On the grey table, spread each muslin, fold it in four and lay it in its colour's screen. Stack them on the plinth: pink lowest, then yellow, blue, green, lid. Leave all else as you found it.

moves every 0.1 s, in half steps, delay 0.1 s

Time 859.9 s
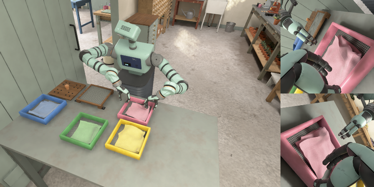C539 R483692467492598480594500465031t512517604i517562605m503562605e409640530 L529692450493598480594500465031t513482605i518438606m503438605e591681501

R502518501t500501500i500499500m500499500 L502518501502500501500t500497500i500502500m500501500
R502522501t501506499i500496499m500498499 L502522501t500501500i500501500m500502500
R502522501t501509499i500494499m500497500e504516495 L502524501t499503500
R500524503t500499500i500499500m500499500e504516495 L500524503
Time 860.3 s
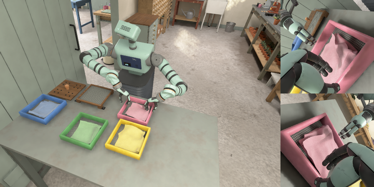C539 R483697467492598481594500465022t513523603i517557605m504559605e409643529 L530698450492598481594501465027t513480604i518441605m503440605e591685502

R500524503t500503500i500498500m500498500e504518495 L499524504
R499524504t499494501i500504501m500501500e503520497 L499522504
R499518504e503518497 L499516502
R500510503e503512497 L499510502
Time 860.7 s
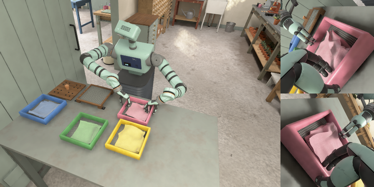C539 R483702467492598480594500465022t513523604i517557605m504558605e409645529 L530702450492598481594501465027t512481604i518441605m503441605e590688503

R499506502e503510497 L499506504
Re501508498
hold
R499496504
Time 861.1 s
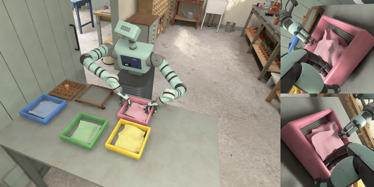C539 R483704467492598480594500465027t513519604i517559605m504559605e409646529 L530704450492598481594500465027t512481604i518441605m503441605e590689503

L499496502
hold
Rt500502500i500497500m500498500 Lt500498500i500503500m500503500
Rt500505500i500495500m500496500 Lt500496500i500505500m500505500
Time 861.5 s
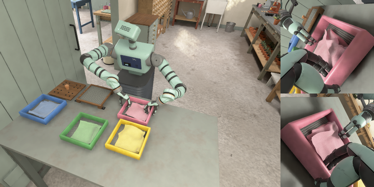C539 R483704467492598480594500465027t513520604i517559605m504559605e409646529 L530704450492598481594500465027t512481604i518441605m503441605e590689503

Li500505500m500505500
Ri500495500m500496500 Lt500496500i500505500m500505500
Rt500503500i500495500m500496500 Lt500496500i500505500m500505500
Rt500503500i500495500m500496500 Li500505500m500505500
